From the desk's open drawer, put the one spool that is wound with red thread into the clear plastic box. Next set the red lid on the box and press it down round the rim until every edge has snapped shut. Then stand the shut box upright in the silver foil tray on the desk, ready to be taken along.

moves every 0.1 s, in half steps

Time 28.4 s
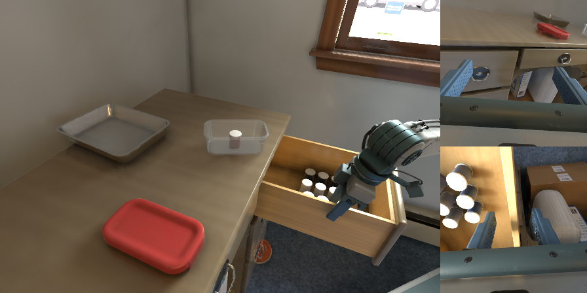C536 R568619354477597511459500409048e659581391 L512588199435507576575489566110e625566201

hold
hold
hold
R501498502
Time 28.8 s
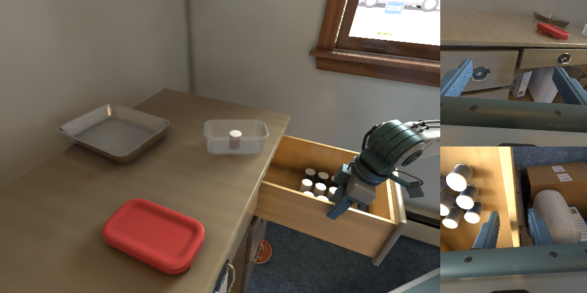C536 R568619354477597511459500409028e659581391 L512588199435507576575489566110e625566201

hold
hold
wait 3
R496498505
R489498509
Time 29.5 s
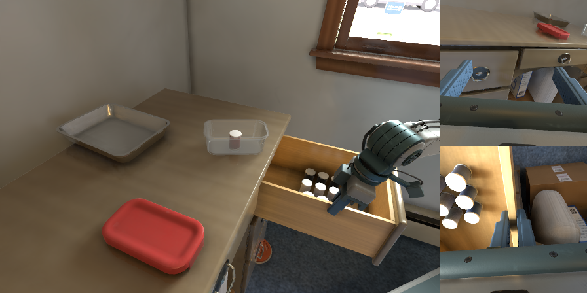C536 R568619354477597510459500409009e659581391 L512588199435507576575489566110e625566201

R474498515
R462498519
R450498526
R442498528
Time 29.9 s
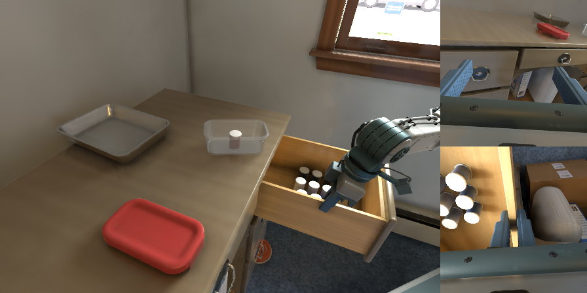C536 R564619356477597510459500409009e652581396 L512588199435507576575489566110e625566201

R437498531
R437498531
R437498531
R437498531
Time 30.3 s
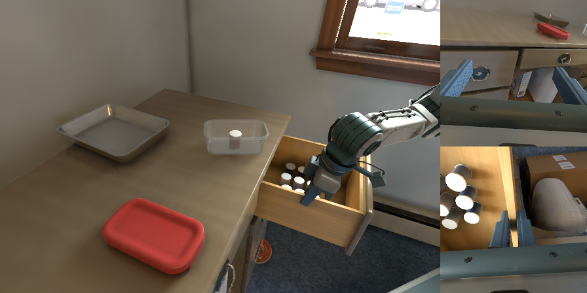C536 R552619361477597510459500409009e640579403 L512588199435507576575489566110e625566201

R442498528
R448498527
R462498521
R472498516501500502540
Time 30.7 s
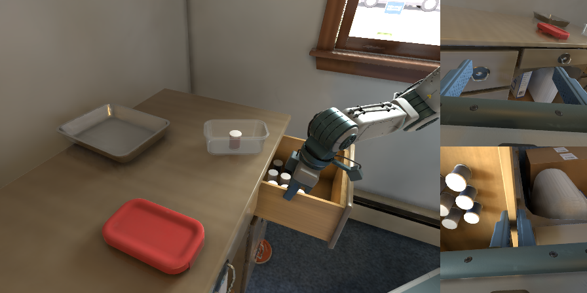C536 R543619365477597510459500409009e632577407 L512588199435507576575489566110e625566201

R485498511501500502540
R494498506501500502540
R499498503501500502538
hold
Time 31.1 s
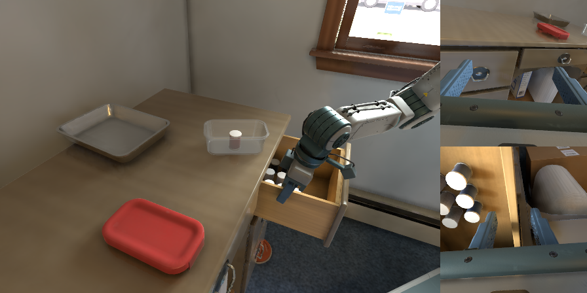C536 R541619366477597510459500409049e630576408 L512588199435507576575489566110e625566201

hold
hold
R503498501
hold
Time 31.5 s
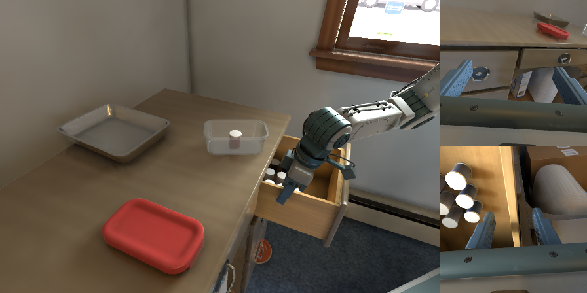C536 R541619366476597511459500409050e630577408 L512588199435507576575489566110e625566201

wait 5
R500498500
hold
hold
R500498500
hold
hold
R502488499
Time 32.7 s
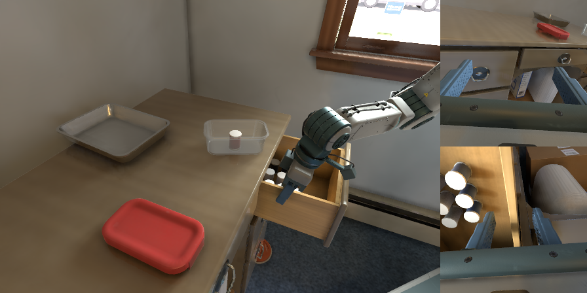C536 R541619366476597511459500409050e630577408 L512588199435507576575489566110e625566201

R502476499
R499454494
R495436487500500500540
R487416473498500501540
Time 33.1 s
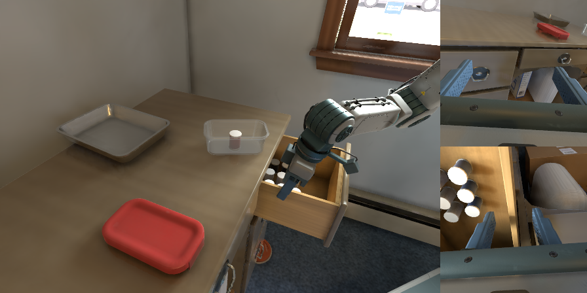C536 R540613365476597511459500409050e628576409 L512588199435507576575489566110e625566201

R478406457497500502540
R462402441496500505540
R448404431495500507540
R428416428495500507540
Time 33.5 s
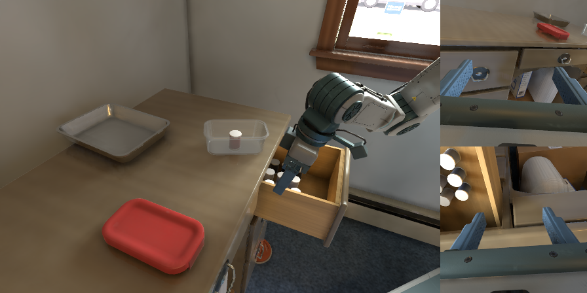C536 R534597357474596508459497409088e617579400 L512588199435507576575489566110e625566201

R414428429495500507522
R401444429497500506500
R394456429497500506500
R393466423498500505500
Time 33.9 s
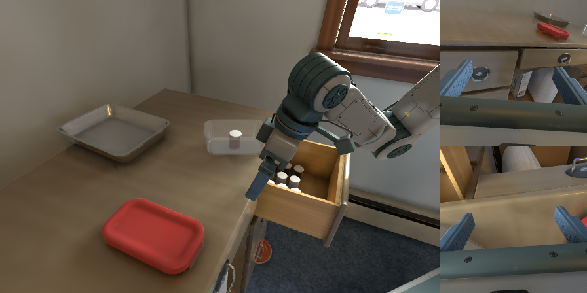C536 R520587346471595506459494409110e601582380 L512588199435507576575489566110e626566201

R394472417501500506500
R399478410
R404482407503500505500
R415488410505500504500
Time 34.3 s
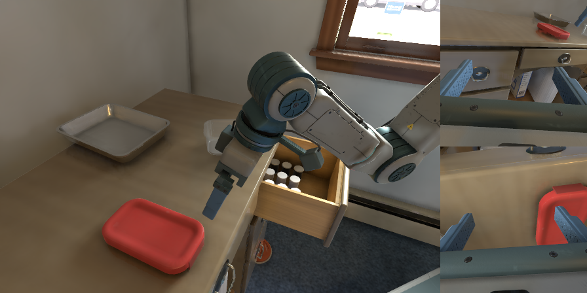C536 R500583330469595507459493409110e587579356 L512588199435507575575489566110e626566201

R429492418505500504500
R447494438
R465496458
R482498480501500502500
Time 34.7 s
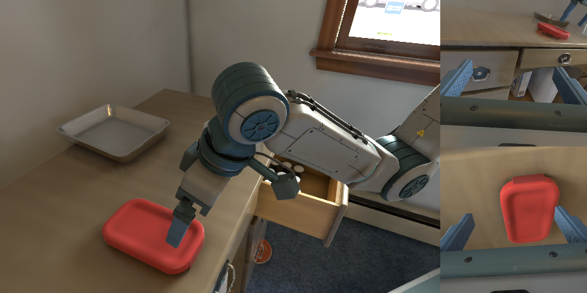C536 R489582318468594509459495409110e580575342 L512588199435507576575489566110e626567201

hold
hold
hold
R501498502
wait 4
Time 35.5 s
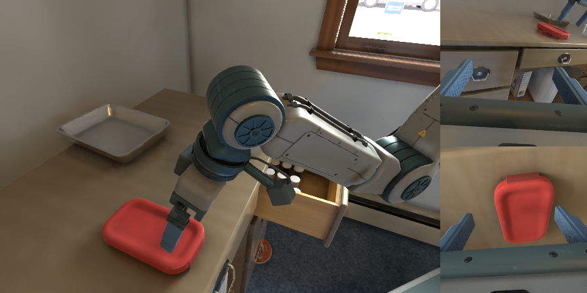C536 R488582317467594509459495409110e580574341 L512588199435507576575489566110e626566201

R492502502
R481506504502500499500
R465514503503500496500
R452520504504500495500
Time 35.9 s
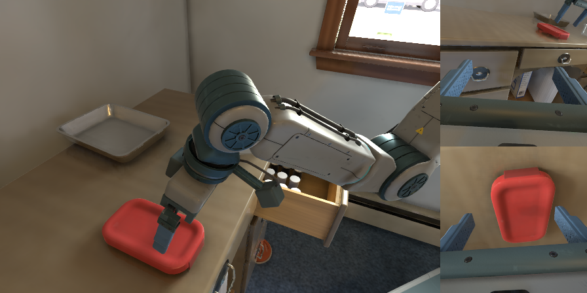C536 R484584318468594510459496409110e578573341 L512588199435507576575489566110e626566201

R441528505503500494500
R437532506503500494500
R447536507503500496500
R460536506503500498500
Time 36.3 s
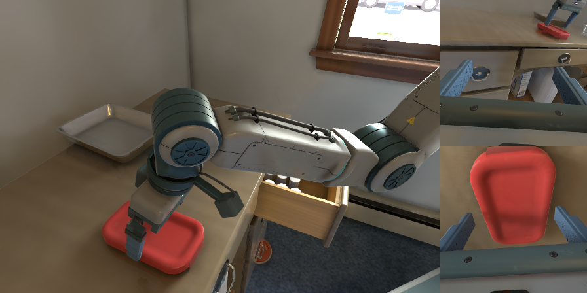C536 R474590319472595512459500409110e571567341 L512588199435507576575489566110e626567201

R478536506
R489530504
R495522503
R498514501
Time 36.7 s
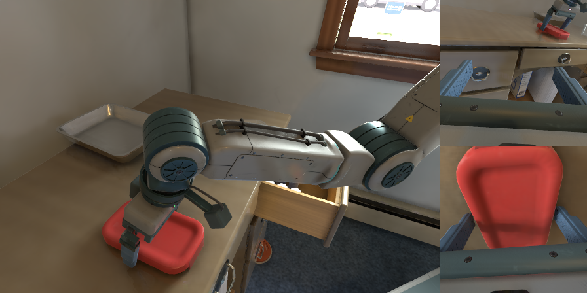C536 R471595319472595513459501409110e569566341 L512588199435507576575489566110e626567201

R500506500
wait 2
R501498502500500500460
R501498502500500500460
R501498502500500500460
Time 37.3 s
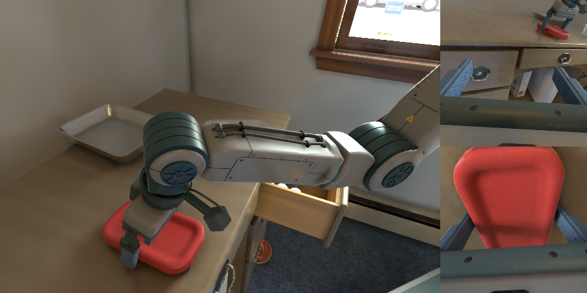C536 R471596319472595513459500409110e570567341 L512588199435507576575489566110e626567201

hold
R503496501500500500460
R503496501500500500490
R503496501500500500490
R501498502500500500490
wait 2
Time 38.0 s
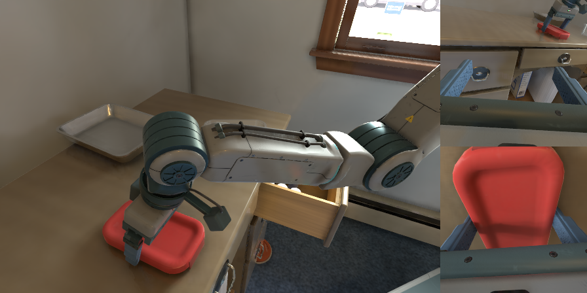C536 R471596319472595513459501409097e570567341 L512588199435507576575489566110e626567201

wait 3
R503488501
R504478503
R510462513500498500500
R518454529500496500500
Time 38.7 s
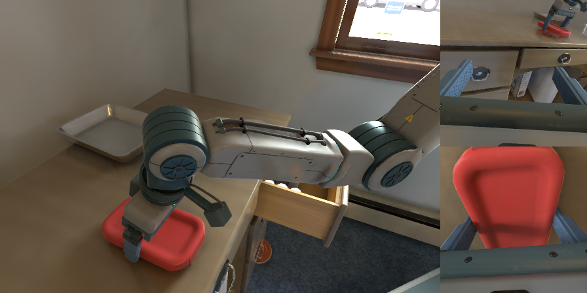C536 R471594320472595513459501409097e569566341 L512588199435507576575489565110e626567201

R531448551503492501500
R544446571505488502500
R555450591505486502500
R562456603505484502500
